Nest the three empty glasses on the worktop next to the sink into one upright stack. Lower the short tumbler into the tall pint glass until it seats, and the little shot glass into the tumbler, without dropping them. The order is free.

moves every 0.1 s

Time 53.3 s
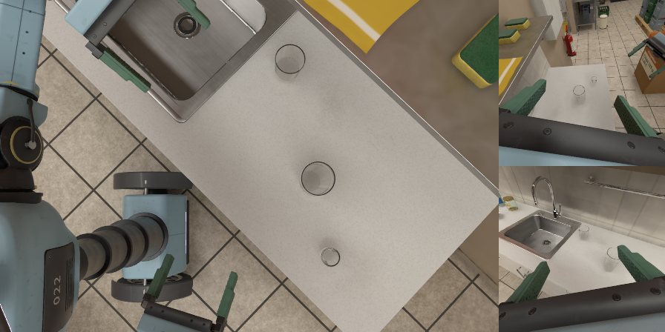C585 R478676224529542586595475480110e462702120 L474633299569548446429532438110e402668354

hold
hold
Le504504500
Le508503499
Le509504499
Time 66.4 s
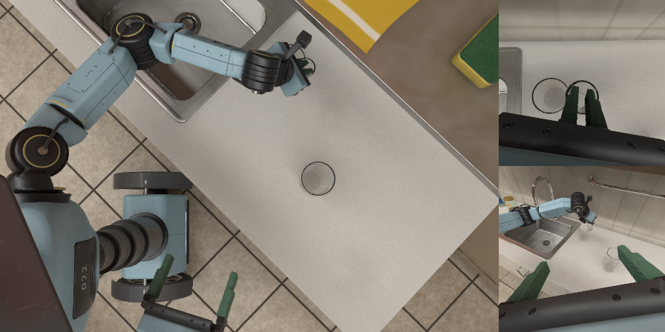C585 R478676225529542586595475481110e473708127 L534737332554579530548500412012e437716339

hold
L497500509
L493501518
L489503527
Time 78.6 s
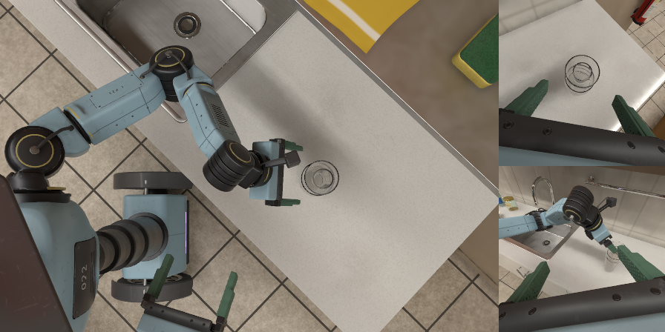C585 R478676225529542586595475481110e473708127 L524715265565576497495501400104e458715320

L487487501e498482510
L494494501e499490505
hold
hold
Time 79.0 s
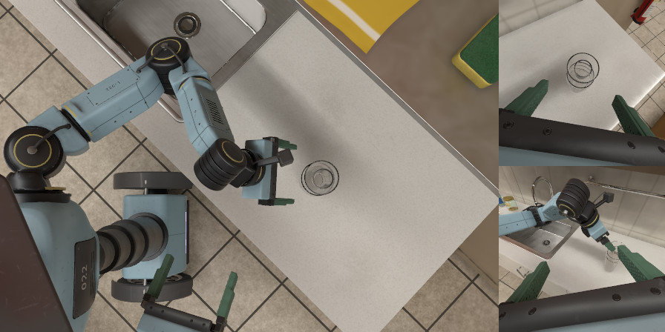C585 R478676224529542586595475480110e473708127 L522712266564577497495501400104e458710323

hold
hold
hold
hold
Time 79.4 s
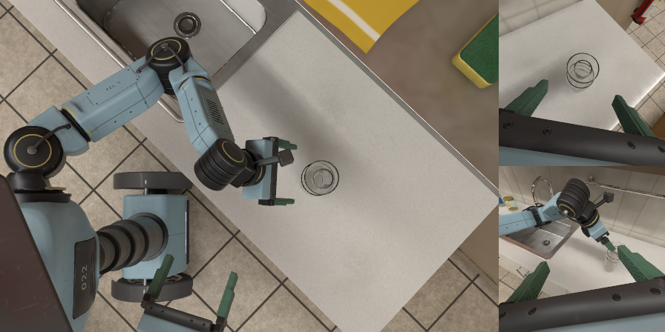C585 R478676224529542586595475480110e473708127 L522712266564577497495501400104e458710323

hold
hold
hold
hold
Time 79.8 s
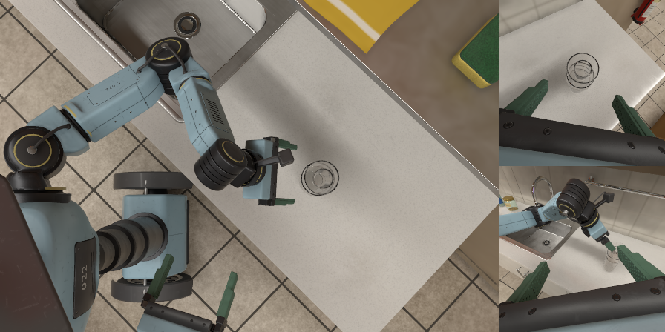C585 R478676224529542586595475480110e473708127 L522712266564577497495501400104e458710323

done
